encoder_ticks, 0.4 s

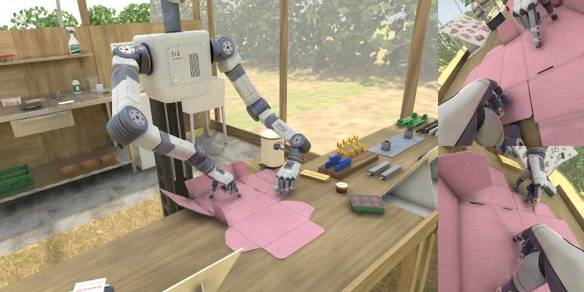R joints 60 25 -126 104 -2 -42 84, 348 -6 12, 1 0 -100, 63 77 1, 72, tips 15 -13 123, 15 104 124, 6 43 74, -10 40 66, -22 39 60. L joints 12 27 -21 73 77 -62 -81, 475 196 -1, 4 -14 -99, -27 95 -15, 24, tips 17 -19 106, 17 -74 107, 6 -43 74, -10 -40 66, -22 -39 60. Torso joints 861. Base. Camera 1260 -652 669, -77 53 -36, 59 81 -7
2734,2327,613,3226,2023,1576,3000,72,15,-13,123,15,104,124,6,43,74,-10,40,66,-22,39,60,2183,2355,1807,2874,2919,1340,1121,24,17,-19,106,17,-74,107,6,-43,74,-10,-40,66,-22,-39,60,861,0,0,2048

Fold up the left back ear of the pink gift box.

2721,2328,615,3208,2010,1589,3007,57,21,9,128,17,91,127,6,43,75,-10,40,66,-21,39,60,2189,2337,1793,2881,2902,1346,1142,24,17,-19,106,16,-74,107,6,-43,74,-10,-40,66,-21,-39,60,860,0,0,2048
